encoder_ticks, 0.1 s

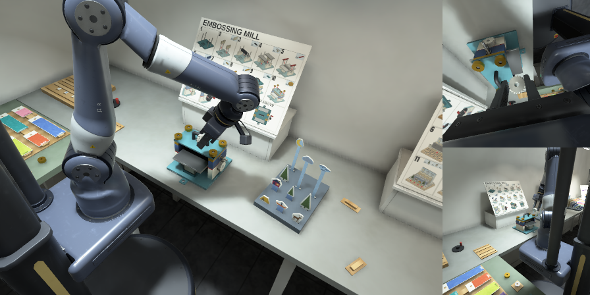R joints 48 20 97 18 86 33, 311 -180 172, -3 48 -88, -100 -7 -1, 34. Torso joints 454. Base. Camera -202 -535 702, 65 38 -66, 54 -84 5
2596,2281,3147,2247,3028,2418,34,454,0,0,2048

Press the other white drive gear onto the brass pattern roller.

2656,2451,3004,2289,3113,2380,24,453,0,0,2048
